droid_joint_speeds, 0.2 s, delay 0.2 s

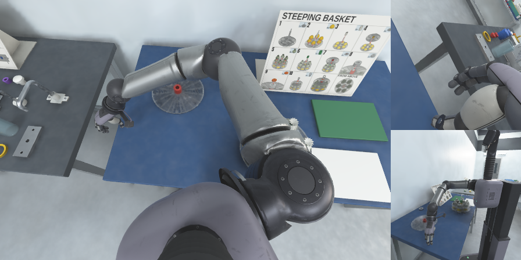R joints 89 13 68 86 -80 -32 -14, 457 152 73, 0 0 -100, 15 99 0, 42, tips 13 12 105, 20 67 106, 5 67 105, -8 34 56. Torso joints 848. Base. Head -24 67. Camera 104 -24 646, 36 -16 -92, -41 -91 0

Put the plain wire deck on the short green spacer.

[0.00, -0.02, 0.00, -0.01, 0.00, 0.00, 0.01, 0.48, 0.000, 0.000, 0.000, 0.000, 0.000, 0.000, 0.000, 0.000, 0.000, 0.000, 0.000, 0.000, 0.000, 0.022, -0.008, -0.46, 0.00, 0.00]
